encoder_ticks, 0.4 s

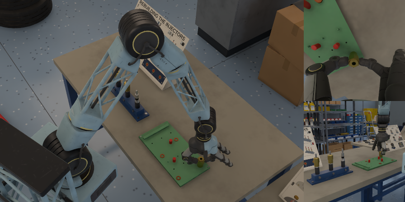R joints 23 31 -17 127 23 22 -9, 471 -320 40, 3 -3 -100, 65 -76 4, 23, tips 0 -26 157, 30 118 163, 0 20 159, -30 116 164. Torso joints 523. Camera -392 -682 1434, 54 39 -74, 58 -81 0
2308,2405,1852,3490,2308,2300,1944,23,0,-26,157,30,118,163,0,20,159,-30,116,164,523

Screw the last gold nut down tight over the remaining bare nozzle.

2265,2361,1830,3500,2276,2332,1963,7,0,-20,155,30,109,170,0,12,156,-30,104,172,523
